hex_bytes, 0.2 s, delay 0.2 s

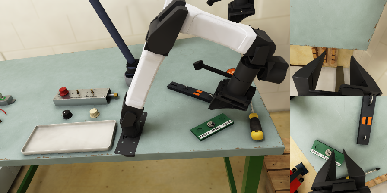R 132 539 613, -29 95 14, 42 -1 91, 26. L 315 484 1091, 2 100 -2, 20 1 98, 75. Camera 598, -10 61 79, 99 17 0

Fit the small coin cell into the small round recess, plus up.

82786C80F868776681A80800800800800800800000
